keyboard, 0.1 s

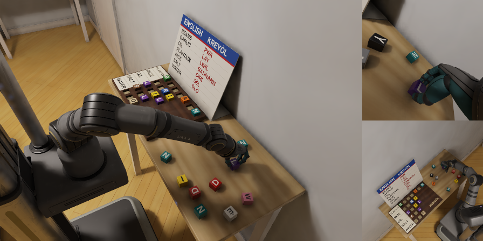R 185 724 541, 0 100 0, 91 0 40, 26, tips 12 20 104, 17 58 105, 3 59 105. Base. Camera 755, 0 69 72, 100 0 0

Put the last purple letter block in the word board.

> d1 r8 w1 x15
